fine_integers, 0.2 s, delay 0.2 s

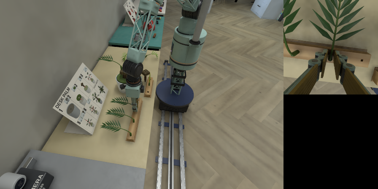R 364 766 785, -3 0 -100, 2 -100 0, 19. Base. Camera 229 1385 1583, 10 -68 -72, -99 -17 2
36420,76592,78498,31390,282,-451,1902,0,0,0

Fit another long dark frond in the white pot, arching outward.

36416,76618,78944,31396,282,-443,29,2,11,1
